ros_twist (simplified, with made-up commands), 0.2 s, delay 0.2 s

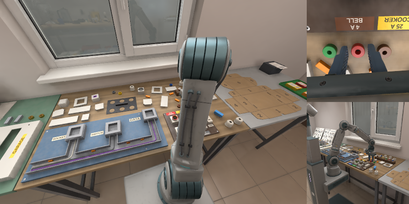R 429 -244 18, 0 0 -100, 0 100 0, 34. Base. Camera 1 125 549, 68 -22 -70, -31 -95 0

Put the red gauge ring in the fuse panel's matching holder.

twist: {linear: {x: -0.002, y: 0.000, z: 0.001}, angular: {x: 0.00, y: 0.00, z: 0.00}}
gripper: {position: 0.000}
cmd_vel: {linear: {x: 0.000, y: 0.000}, angular: {z: 0.00}}
